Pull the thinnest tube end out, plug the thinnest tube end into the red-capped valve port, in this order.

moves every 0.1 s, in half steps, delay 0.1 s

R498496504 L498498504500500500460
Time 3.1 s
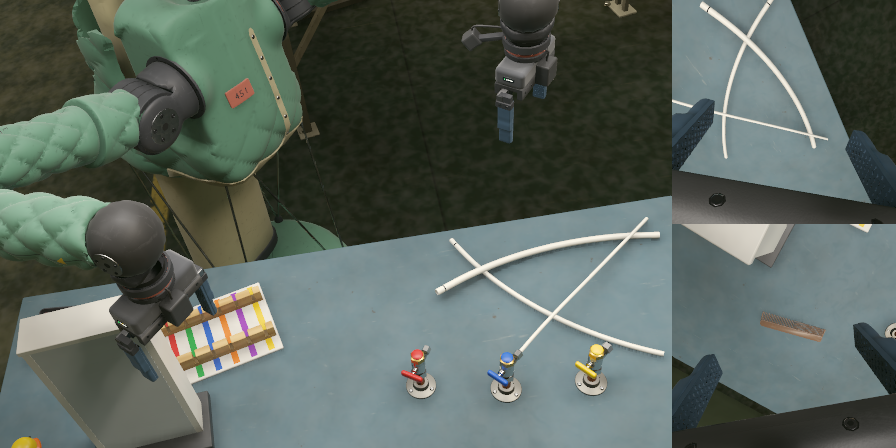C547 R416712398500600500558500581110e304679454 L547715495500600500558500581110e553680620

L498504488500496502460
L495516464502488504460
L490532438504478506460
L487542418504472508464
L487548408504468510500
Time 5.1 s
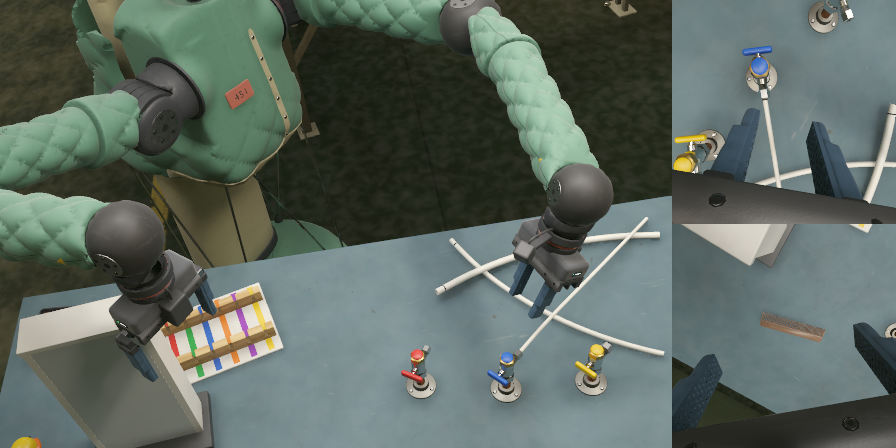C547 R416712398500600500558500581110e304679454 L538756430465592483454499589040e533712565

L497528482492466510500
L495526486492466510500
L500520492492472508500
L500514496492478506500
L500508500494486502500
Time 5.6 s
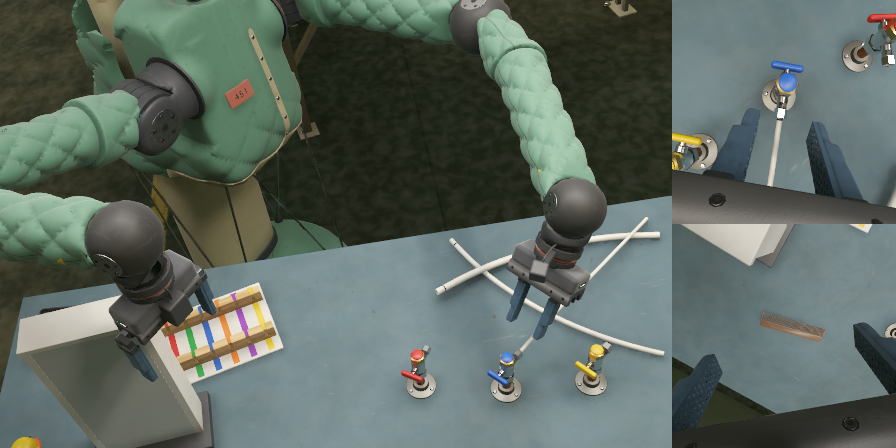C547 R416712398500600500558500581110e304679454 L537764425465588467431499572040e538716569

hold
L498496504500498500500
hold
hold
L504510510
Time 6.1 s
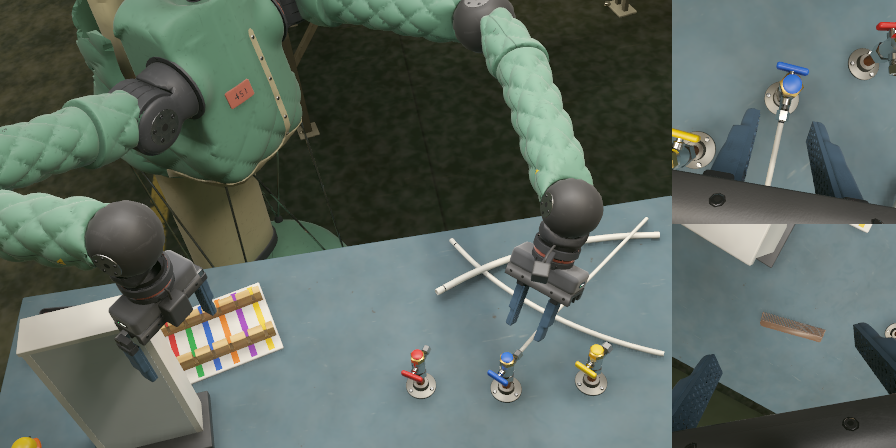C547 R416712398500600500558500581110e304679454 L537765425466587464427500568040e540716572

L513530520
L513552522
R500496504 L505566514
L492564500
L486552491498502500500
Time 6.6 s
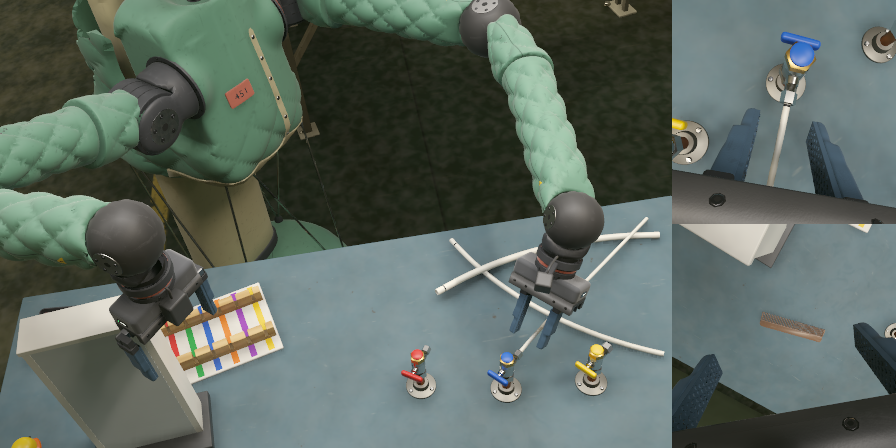C547 R416712398500600500558500581110e304679454 L539777428466587464427500569040e543721574

L484536491
L488524494
L494512498
hold
R498496504
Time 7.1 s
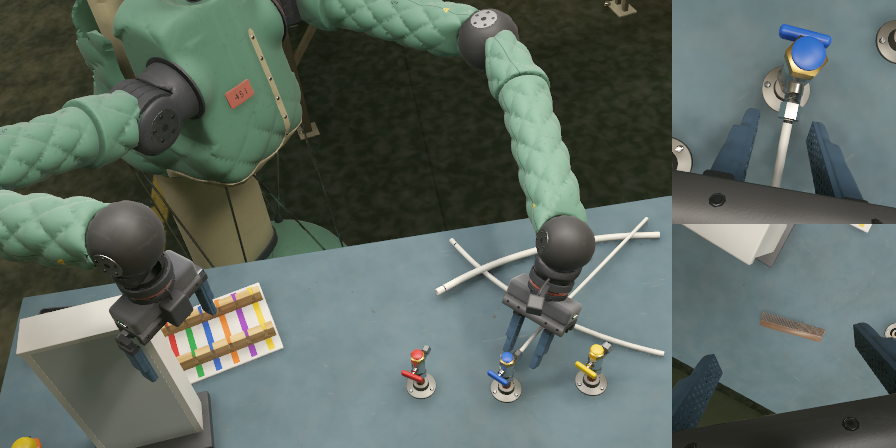C547 R416712398500600500558500581110e304679454 L536785425465586463428500569040e542727572

hold
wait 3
L498494506
hold
hold
hold
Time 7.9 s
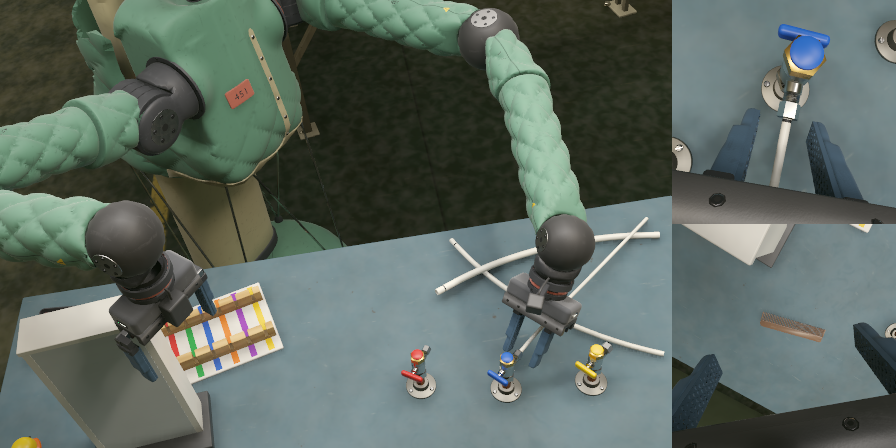C547 R416712398500600500558500581110e304679454 L536785425465586463428500569040e542727572

L498496504500500500460
hold
hold
hold
hold
hold
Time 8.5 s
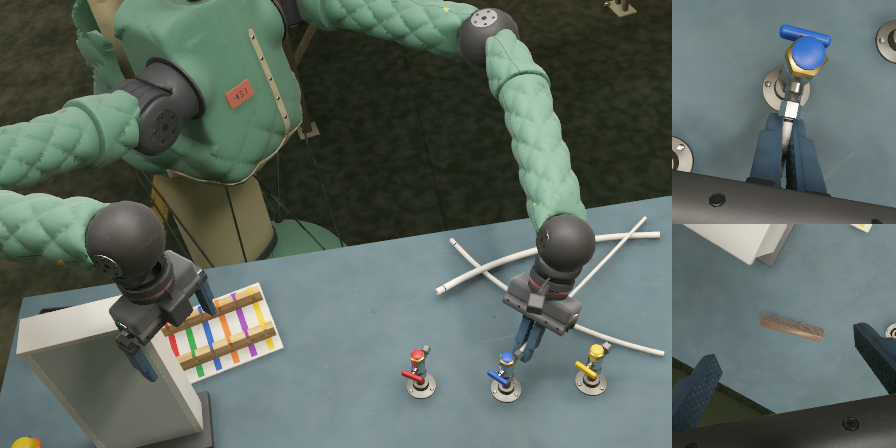C547 R416712397500600500558500581110e304679454 L536785425465586463428500569005e542727572

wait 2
L500496508
L502496510
L509496516
L513496522
L519496527
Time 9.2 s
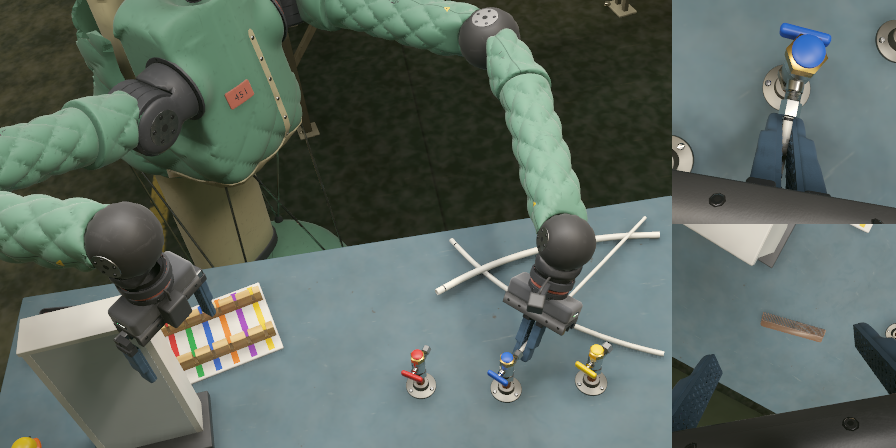C547 R415712397500600500558500581110e303679454 L537785425465586463428500569005e542727573

L521496531e502508500
R498494506 L519496527e498508498
R500496506 L513496520e491508486
R498498502 L500498504e483512477
Le483518475
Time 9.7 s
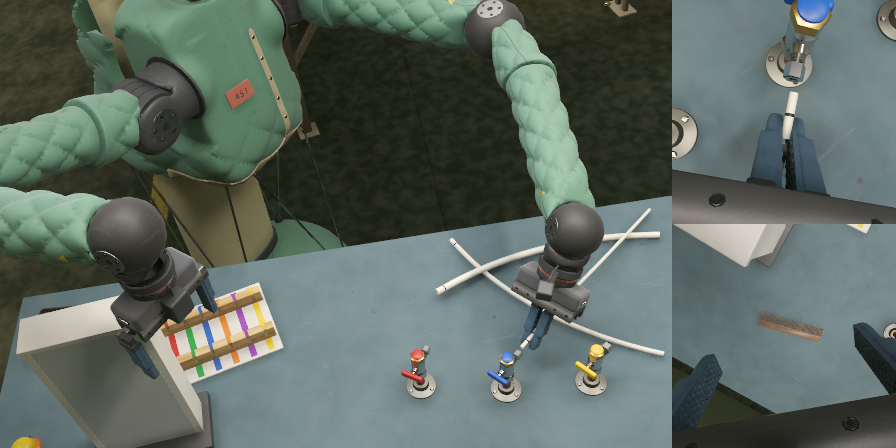C547 R416712398500600500558500581110e304679454 L541785431465586463428500569005e545726577

R496498498 L496498498
L500498504
hold
hold
hold
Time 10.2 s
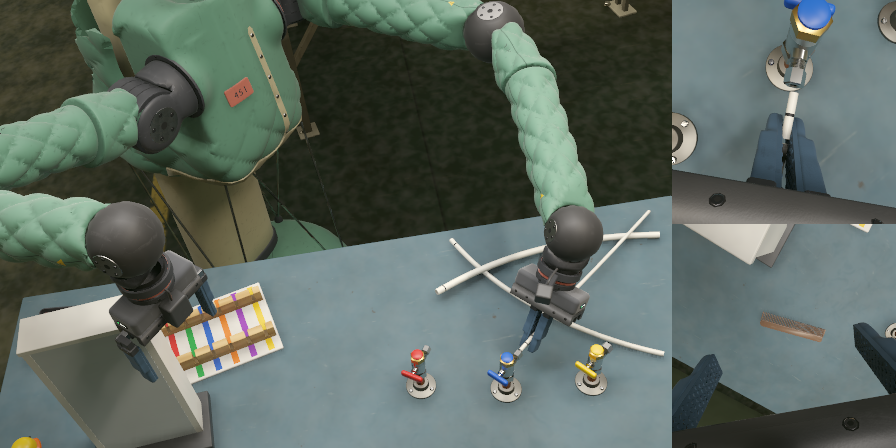C547 R416712398500600500558500581110e303678454 L540785430465586464428500569005e545726576

L498496502
hold
hold
R498496504 L500496504
hold
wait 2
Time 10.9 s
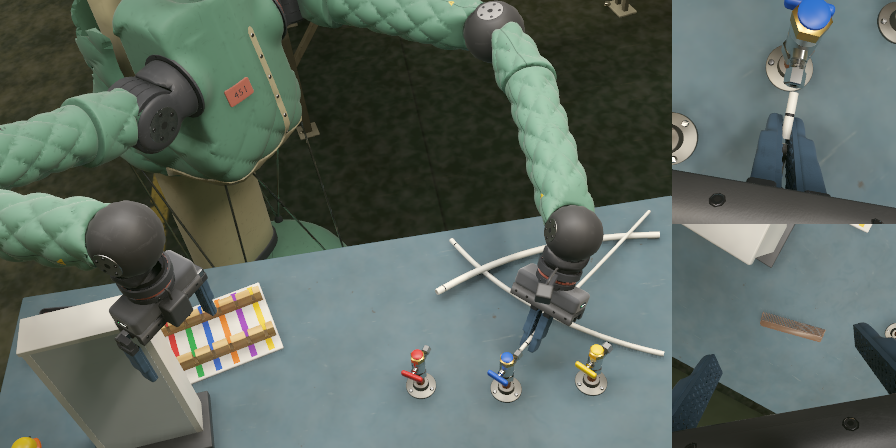C547 R416712398500600500558500581110e303678454 L540785430465586464428500569005e545726576

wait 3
L483496521500494500500
L463496539500490500500
L442494550500486500500
L424494549500484502500
L411494539500484502500
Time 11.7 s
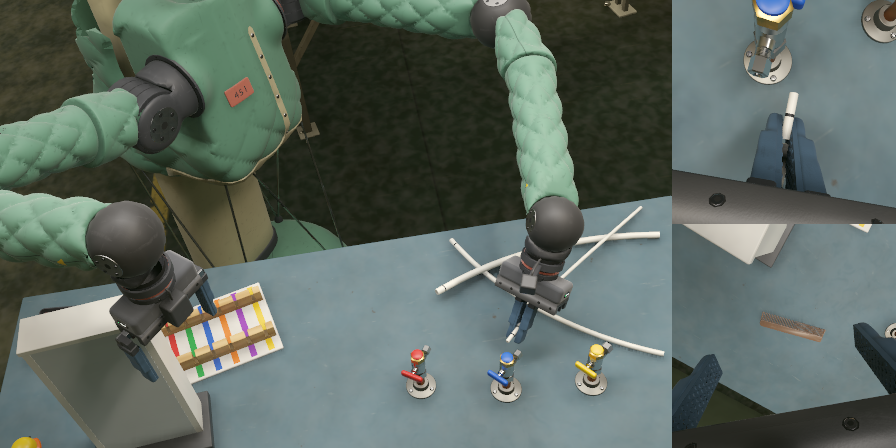C547 R416712398500600500558500581110e303678454 L533785436468587461423500564005e550722584

L405498530500486500500e496468502
L408496513500486500500e483464485
L412496501500486500500
R498496504 L430496491500488500500
L449496482500492500500
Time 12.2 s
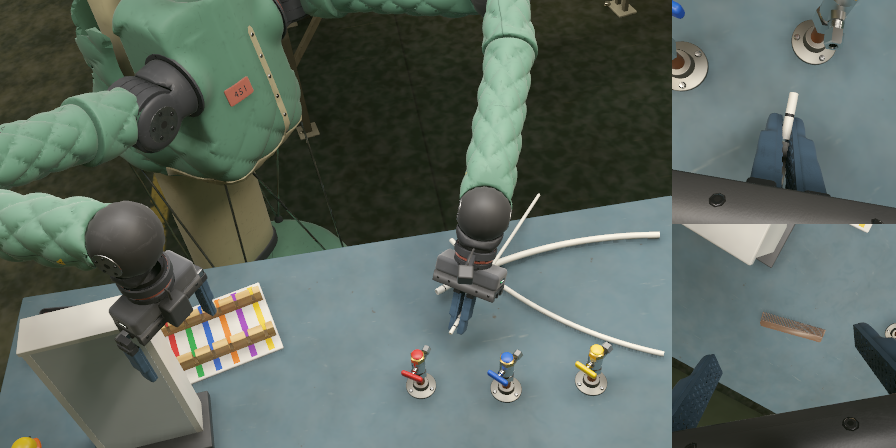C547 R416712398500600500558500581110e303678454 L510785441473586457415500553005e549710587

L467496481
R500496504 L483496485
L492496492
R500496504
hold
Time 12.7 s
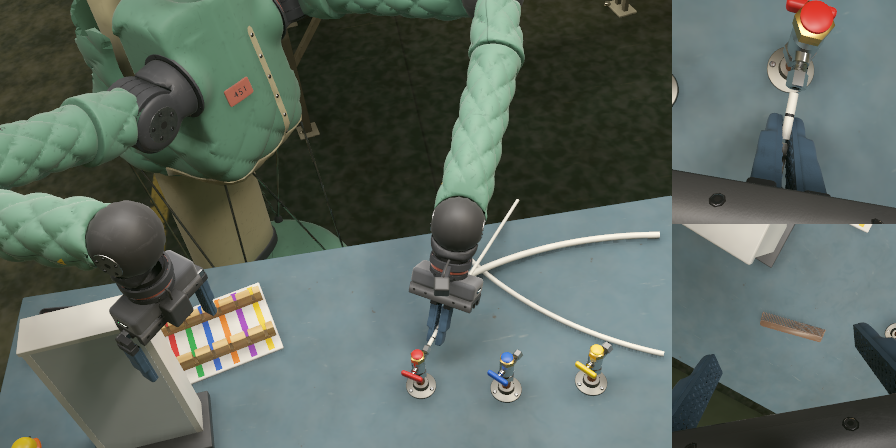C547 R416712398500600500558500581110e304678454 L502785436475586456413500550005e545708581

hold
hold
R498496504
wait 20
L498496502
L498498502
L498498502502498500500
hold
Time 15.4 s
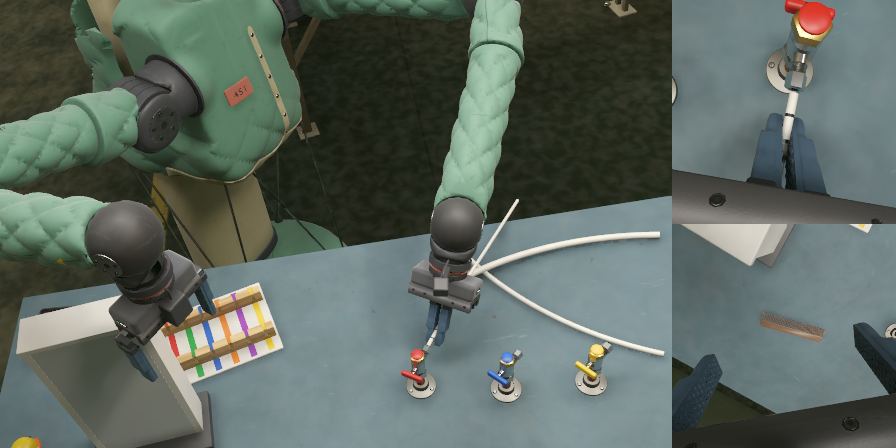C547 R416712398500600500558500581110e303678454 L502785436475586456413500550005e545708581

L498496502500500500500
hold
R500496504
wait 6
L500496502
L500496500
L498496498
